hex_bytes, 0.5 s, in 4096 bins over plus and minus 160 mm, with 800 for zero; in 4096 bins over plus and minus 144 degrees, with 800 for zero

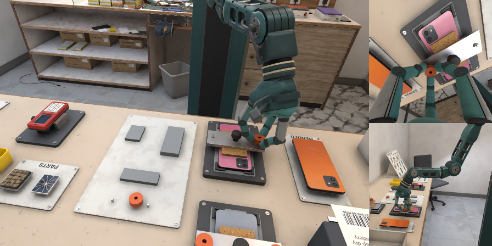R 187 356 427, -3 100 8, -36 -9 93, 19, tips 0 -18 152, 15 9 152, -16 9 152. Base. Camera 1208, 2 60 80, 100 -3 0

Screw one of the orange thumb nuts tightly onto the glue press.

7F58157B97FE8156FBD358006A78A49728E88E568F8F98FD800800800
